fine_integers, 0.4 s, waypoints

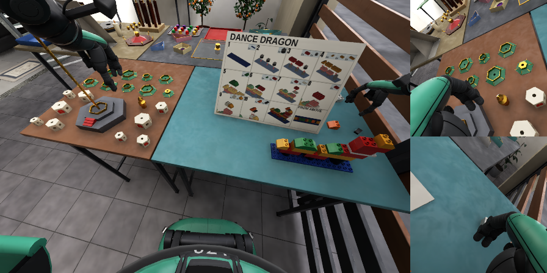R 604 -575 841, 0 0 -100, 100 6 0, 59, tips 15 9 124, 24 84 125, 6 84 125, -10 41 66, -22 39 59. L 513 286 1000, 0 1 -100, -96 -27 0, 60, tips 15 -9 125, 23 -84 126, 6 -84 125, -10 -41 66, -22 -39 60. Base. Head 3 44. Camera 162 4 1225, 57 4 -82, 5 -100 -1
60419,-57462,84139,-21461,-22875,-30,5944,1496,937,12439,2385,8383,12504,596,8380,12524,-968,4059,6567,-2161,3905,5945,51326,28602,99998,-25057,18910,93,5980,1514,-908,12460,2334,-8403,12577,586,-8373,12516,-1031,-4050,6634,-2171,-3866,5979,0,0,0,516,7678

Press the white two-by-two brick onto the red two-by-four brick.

60409,-57459,84128,-21462,-22873,-16,5941,1532,932,12432,2340,8311,12503,592,8315,12523,-968,4059,6575,-2145,3908,5916,51318,28628,99994,-25062,18912,91,5988,1496,-1006,12459,2330,-8396,12580,583,-8388,12517,-1036,-4057,6556,-2146,-3864,5983,5039,-6641,911,517,7670
